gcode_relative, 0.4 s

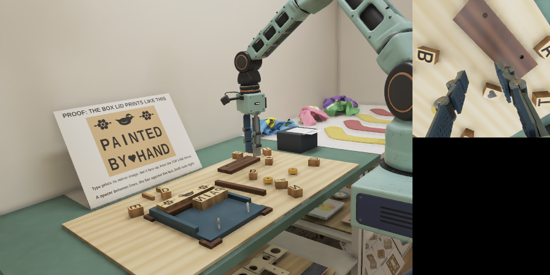R 553 -145 78, 0 0 -100, 90 -45 0, 48. Base. Camera -134 728 379, 70 -68 -22, -71 -70 -8

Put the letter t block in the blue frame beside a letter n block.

G91 G1 X28.4 Y-101.6 Z-5.2 A0.2 B0.1 C-7.6 S48.1
